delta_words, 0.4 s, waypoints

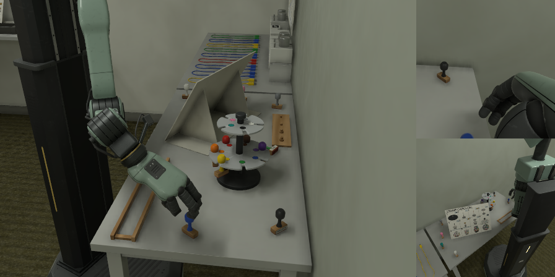R -69 616 807, 21 94 27, 78 1 -63, 54, tips 19 20 149, 31 93 150, 8 93 150, -13 48 80. Base. Camera 728, 0 47 88, 100 0 0

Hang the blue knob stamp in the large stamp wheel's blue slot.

R right 5 down 18 away 5 tipaway 0 close 10t500506500i500493500m500493500r500500499 B500500500
